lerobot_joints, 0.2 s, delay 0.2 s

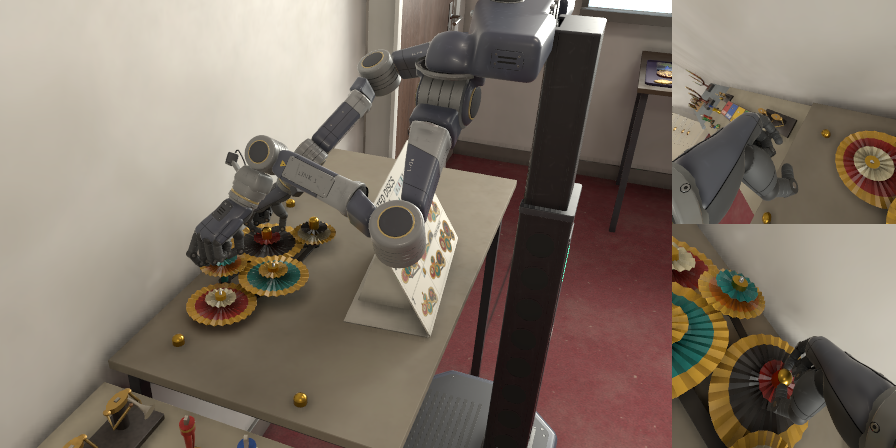R joints -7 68 -110 55 41 -41 71, 542 118 847, 0 0 -100, 92 39 0, 11, tips 17 28 106, 18 65 108, 7 45 63, -10 42 57, -22 42 52. L joints 85 59 -84 101 26 -86 67, 443 481 1003, -1 0 -100, -54 -84 1, 19, tips 16 -23 107, 17 -71 108, 6 -43 74, -10 -40 66, -21 -39 59. Torso joints 685. Base. Camera -201 1402 1735, 34 -79 -50, -92 -40 0
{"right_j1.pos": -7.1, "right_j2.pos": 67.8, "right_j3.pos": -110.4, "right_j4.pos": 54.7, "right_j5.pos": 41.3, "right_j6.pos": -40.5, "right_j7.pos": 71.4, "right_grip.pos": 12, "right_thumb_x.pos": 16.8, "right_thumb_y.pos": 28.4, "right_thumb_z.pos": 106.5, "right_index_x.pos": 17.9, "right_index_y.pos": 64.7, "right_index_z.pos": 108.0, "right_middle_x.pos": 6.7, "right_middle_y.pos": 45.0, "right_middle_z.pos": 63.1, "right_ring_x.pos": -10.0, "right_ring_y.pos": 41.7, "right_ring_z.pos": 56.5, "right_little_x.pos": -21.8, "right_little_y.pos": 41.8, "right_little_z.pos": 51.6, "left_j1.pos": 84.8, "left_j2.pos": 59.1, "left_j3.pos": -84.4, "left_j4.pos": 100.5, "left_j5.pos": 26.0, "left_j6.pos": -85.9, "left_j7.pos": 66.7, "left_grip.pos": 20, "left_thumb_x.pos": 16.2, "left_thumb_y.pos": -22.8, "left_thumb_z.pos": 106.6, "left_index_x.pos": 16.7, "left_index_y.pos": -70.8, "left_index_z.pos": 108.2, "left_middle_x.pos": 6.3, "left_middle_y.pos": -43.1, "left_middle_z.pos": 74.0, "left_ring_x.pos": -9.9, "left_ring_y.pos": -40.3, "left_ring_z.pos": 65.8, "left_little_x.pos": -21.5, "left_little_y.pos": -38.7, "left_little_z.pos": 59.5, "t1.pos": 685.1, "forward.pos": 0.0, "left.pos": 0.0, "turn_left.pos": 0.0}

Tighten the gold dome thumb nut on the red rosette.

{"right_j1.pos": -24.1, "right_j2.pos": 65.1, "right_j3.pos": -100.6, "right_j4.pos": 38.6, "right_j5.pos": 41.2, "right_j6.pos": -68.3, "right_j7.pos": 104.4, "right_grip.pos": 0, "right_thumb_x.pos": 19.3, "right_thumb_y.pos": 45.8, "right_thumb_z.pos": 97.9, "right_index_x.pos": 21.6, "right_index_y.pos": 46.6, "right_index_z.pos": 98.2, "right_middle_x.pos": 6.7, "right_middle_y.pos": 45.2, "right_middle_z.pos": 62.7, "right_ring_x.pos": -10.0, "right_ring_y.pos": 43.7, "right_ring_z.pos": 55.5, "right_little_x.pos": -21.5, "right_little_y.pos": 41.9, "right_little_z.pos": 51.3, "left_j1.pos": 84.7, "left_j2.pos": 59.1, "left_j3.pos": -84.3, "left_j4.pos": 100.5, "left_j5.pos": 26.1, "left_j6.pos": -86.0, "left_j7.pos": 66.7, "left_grip.pos": 20, "left_thumb_x.pos": 16.3, "left_thumb_y.pos": -22.8, "left_thumb_z.pos": 106.6, "left_index_x.pos": 16.6, "left_index_y.pos": -71.5, "left_index_z.pos": 108.1, "left_middle_x.pos": 6.3, "left_middle_y.pos": -43.6, "left_middle_z.pos": 73.4, "left_ring_x.pos": -9.9, "left_ring_y.pos": -40.4, "left_ring_z.pos": 65.8, "left_little_x.pos": -20.8, "left_little_y.pos": -38.9, "left_little_z.pos": 58.6, "t1.pos": 684.7, "forward.pos": -0.1, "left.pos": 0.1, "turn_left.pos": 0.0}
